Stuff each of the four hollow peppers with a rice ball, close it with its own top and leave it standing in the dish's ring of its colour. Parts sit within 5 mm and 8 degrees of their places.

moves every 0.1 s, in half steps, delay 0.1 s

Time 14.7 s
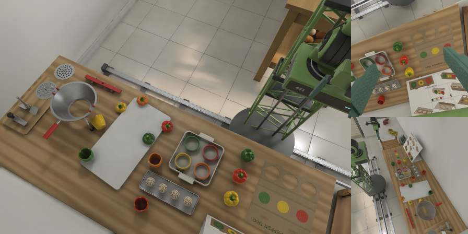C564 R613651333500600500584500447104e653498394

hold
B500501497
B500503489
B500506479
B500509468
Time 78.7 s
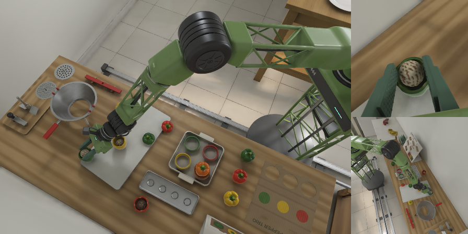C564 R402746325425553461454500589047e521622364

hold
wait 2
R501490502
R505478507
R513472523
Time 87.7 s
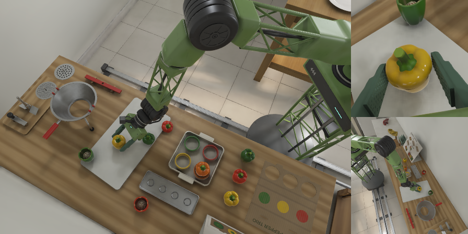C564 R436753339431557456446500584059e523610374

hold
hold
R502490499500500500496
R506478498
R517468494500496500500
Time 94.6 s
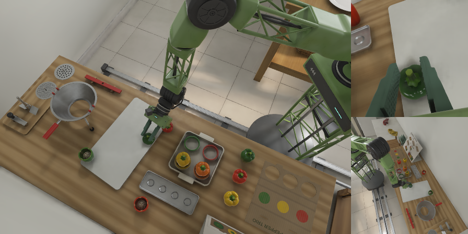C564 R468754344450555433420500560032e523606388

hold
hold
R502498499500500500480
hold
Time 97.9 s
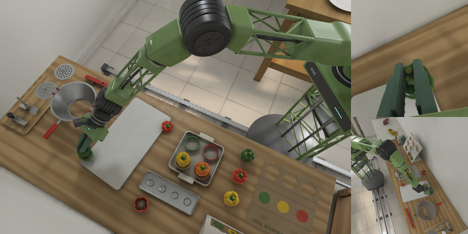C564 R402734323444555438426500567014e520619374

R495540498
R498532501
R501522502
R500514500
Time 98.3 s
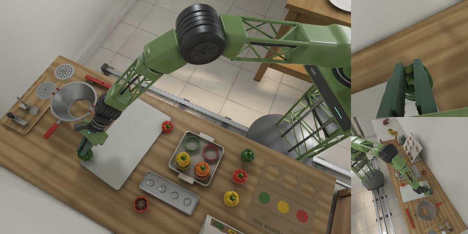C564 R402741323444555438426500567014e518625374

R500508500
R500504500500500500540
R500500500500500500540
R500500500500500500540
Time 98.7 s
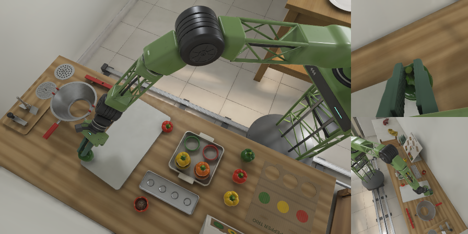C564 R402742323444555438426500567024e518626374

R500500500500500500540
R500500500500500500535
hold
hold
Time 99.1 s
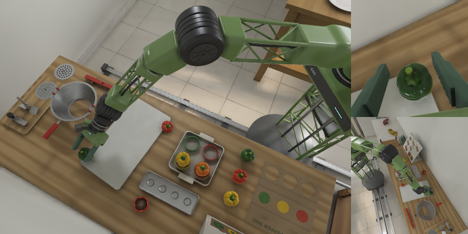C564 R402742323444555438426500567073e518626374

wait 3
R503516503501500497500
R506532504
R504540505502500499500
R504536505
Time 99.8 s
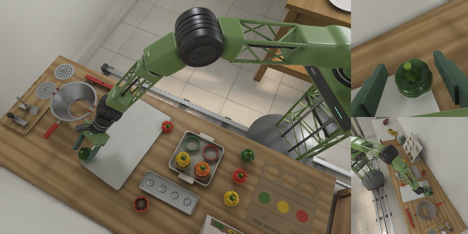C564 R402747323444556438426500567073e517629374

R501528504
R501522502
R500512500
hold
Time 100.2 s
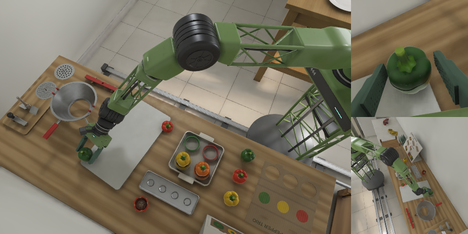C564 R403753324444556439426500567073e516633374

hold
R500500500500500500482
hold
hold
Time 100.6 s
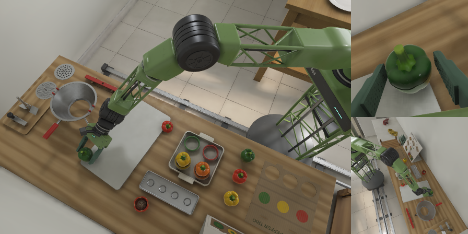C564 R403753324444556439426500567065e516633374

hold
hold
hold
R500500500500500500497
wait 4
R502490499
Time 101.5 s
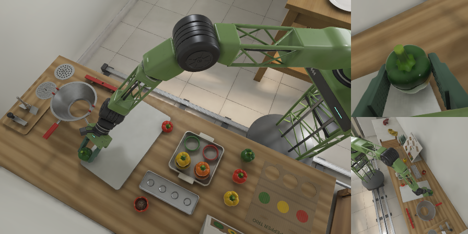C564 R403753324444556439426500567057e516633374

R506480500
R522470503
R543470506
R569470509
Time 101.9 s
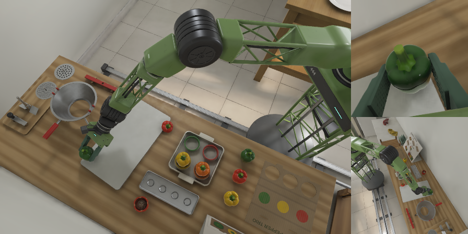C564 R408748325444556439426500567057e518625374

R596474513
R614480517
R625486517
R627490516
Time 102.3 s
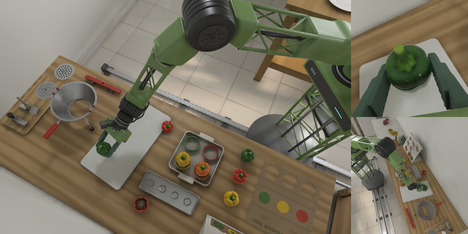C564 R431743328444556439426499567057e524607375

R627492516
R627494516
R627496516
R629498516
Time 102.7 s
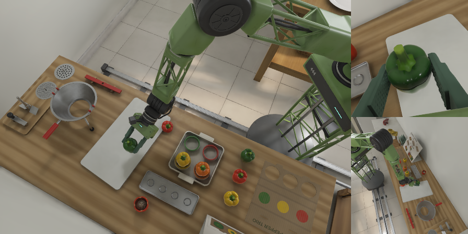C564 R459741332444556439426499567057e529596375

R629500516
R627504516
R625504517
R622506516
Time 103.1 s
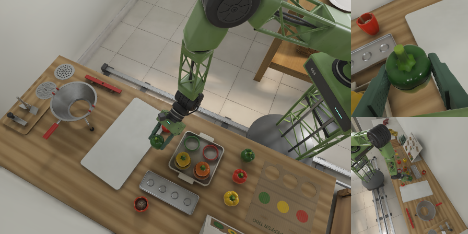C564 R487741335444556439426499567057e532591375

R614508515
R587510511
R558508507
R529504503
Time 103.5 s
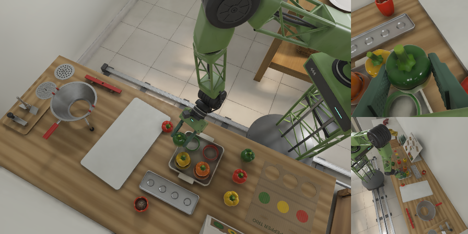C564 R506743338444556439426499567057e531592375

hold
hold
hold
R520492503
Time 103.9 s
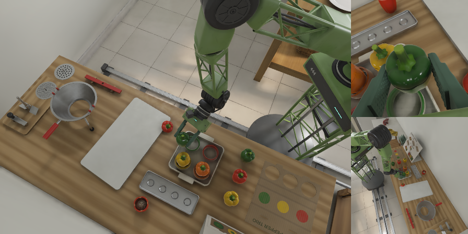C564 R507743338444556439426500567057e531592375

R541486507
R550496508
R544516505
R529538503
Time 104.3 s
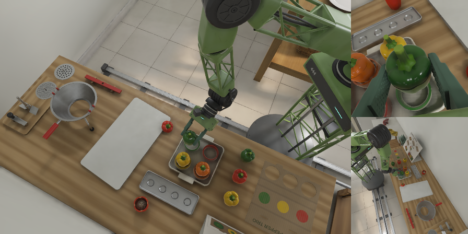C564 R516743339444556439426500567057e530594375

R513548502
R504544501
R500532500
R500522500
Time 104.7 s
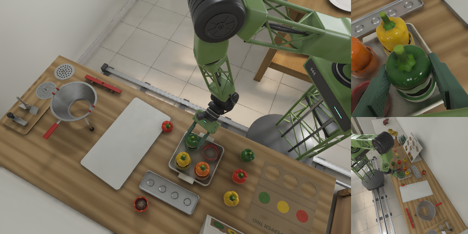C564 R518752339444556439426500567057e525604374

R500516500
R500508500
R500502500500500500513
hold
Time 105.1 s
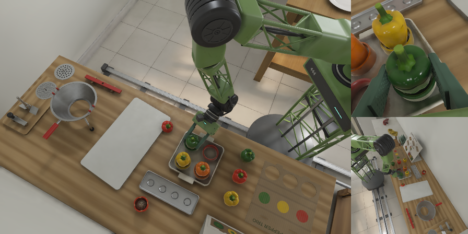C564 R518754339444556439426500567059e524607374

hold
hold
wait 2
R503490501
R504476505
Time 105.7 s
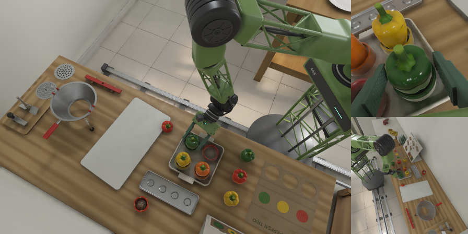C564 R518754339444556439426500567070e525606374

R505458509
R506442511
R506418517503498501500
R502406525504494505476
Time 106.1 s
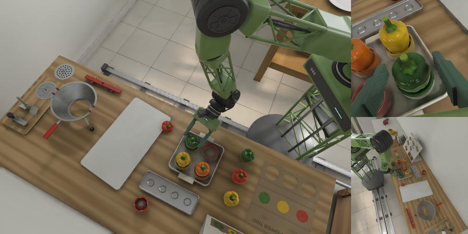C564 R519743341444556439426500567070e531592378

R492428531508490510500
R473468533513486512500
R451516536519480519500
R438554546521474524500
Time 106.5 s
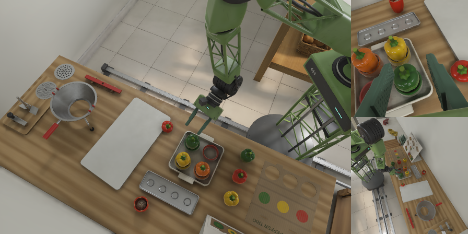C564 R516731348445556438421488560046e535582387

R433572550524472525500
R437568548524474525500
R455546540518480521500
R471526527511486513500
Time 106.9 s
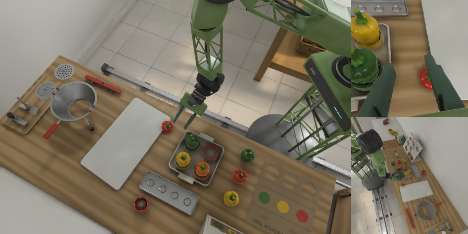C564 R502745358447557437415464539046e528595399

R488510513506494506500
R497502503503498501500
hold
hold
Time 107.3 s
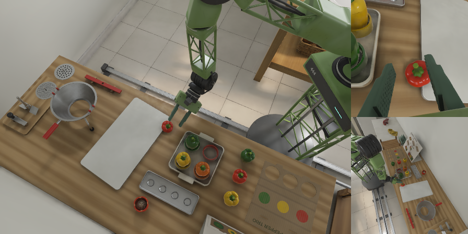C564 R499748361448557437415459533046e528596401

hold
hold
R488504496500500500486
R478510491
R474522486
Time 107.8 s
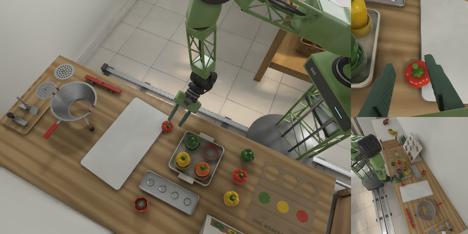C564 R498748360448557437415459533046e527597400

R476528487
R480528492
R487524498
R492520501
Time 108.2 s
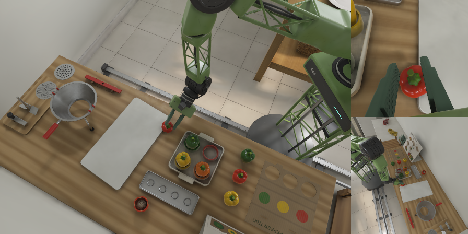C564 R493754358448557437415459533032e524602398

R494516502
R496508501
hold
R500500500500500500480
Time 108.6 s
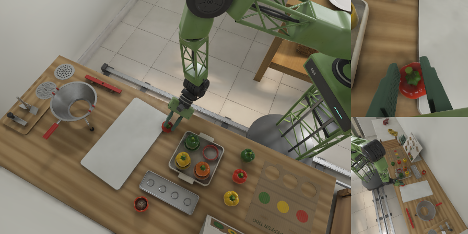C564 R492757358448557437415459533032e523605398

hold
hold
hold
hold
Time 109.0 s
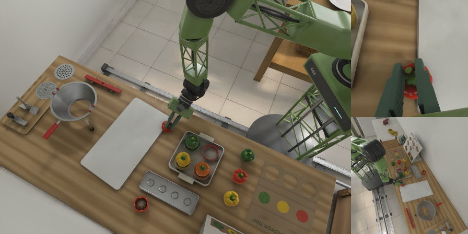C564 R492757358448557437415459533014e523605398

hold
R500490500
R500480500
R500468494
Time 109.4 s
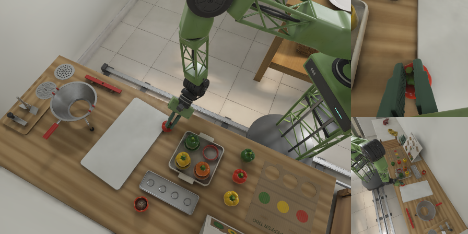C564 R492755358448557437415459533014e524603398

R497456484499502498500
R490446461496504495500
R482444437493506492500
R476454409490508489500
